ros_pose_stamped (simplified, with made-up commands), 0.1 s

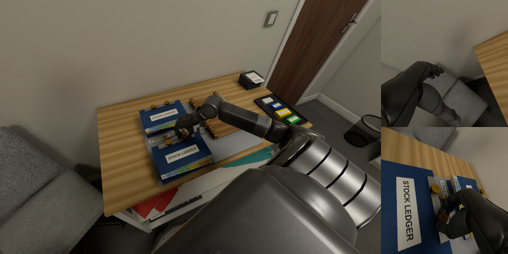R 407 -290 83, 0 1 -100, 79 62 0, 18, tips 15 30 124, 23 62 125, 6 64 126, -10 41 64, -21 39 58. L 525 173 441, 0 0 -100, -100 0 0, 96, tips 15 12 123, 21 -106 124, 4 -106 125, -13 -107 122, -28 -104 102. Base. Head -38 50. Camera 53 -48 663, 50 -40 -77, -62 -79 0
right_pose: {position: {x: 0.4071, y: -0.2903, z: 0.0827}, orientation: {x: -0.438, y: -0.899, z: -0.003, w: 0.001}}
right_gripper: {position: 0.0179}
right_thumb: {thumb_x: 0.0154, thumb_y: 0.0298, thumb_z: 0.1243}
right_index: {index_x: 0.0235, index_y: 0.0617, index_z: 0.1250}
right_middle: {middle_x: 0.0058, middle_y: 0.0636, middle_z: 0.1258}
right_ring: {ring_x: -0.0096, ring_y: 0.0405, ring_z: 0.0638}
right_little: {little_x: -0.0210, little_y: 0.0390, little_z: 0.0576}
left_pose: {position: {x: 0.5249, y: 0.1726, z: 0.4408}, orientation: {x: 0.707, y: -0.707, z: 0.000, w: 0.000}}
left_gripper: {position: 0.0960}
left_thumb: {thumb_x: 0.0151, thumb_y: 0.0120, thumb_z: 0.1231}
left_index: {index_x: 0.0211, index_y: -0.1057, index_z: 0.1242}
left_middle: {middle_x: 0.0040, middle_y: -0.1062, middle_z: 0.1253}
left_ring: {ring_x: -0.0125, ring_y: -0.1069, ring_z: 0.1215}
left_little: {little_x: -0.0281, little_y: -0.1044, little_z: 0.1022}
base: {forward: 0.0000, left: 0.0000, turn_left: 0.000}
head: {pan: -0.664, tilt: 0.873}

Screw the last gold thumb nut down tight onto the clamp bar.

right_pose: {position: {x: 0.4069, y: -0.2905, z: 0.0826}, orientation: {x: -0.483, y: -0.876, z: 0.002, w: 0.002}}
right_gripper: {position: 0.0029}
right_thumb: {thumb_x: 0.0182, thumb_y: 0.0593, thumb_z: 0.1128}
right_index: {index_x: 0.0216, index_y: 0.0483, index_z: 0.1205}
right_middle: {middle_x: 0.0052, middle_y: 0.0472, middle_z: 0.1183}
right_ring: {ring_x: -0.0096, ring_y: 0.0405, ring_z: 0.0609}
right_little: {little_x: -0.0203, little_y: 0.0399, little_z: 0.0553}
left_pose: {position: {x: 0.5249, y: 0.1725, z: 0.4409}, orientation: {x: 0.707, y: -0.707, z: 0.000, w: 0.000}}
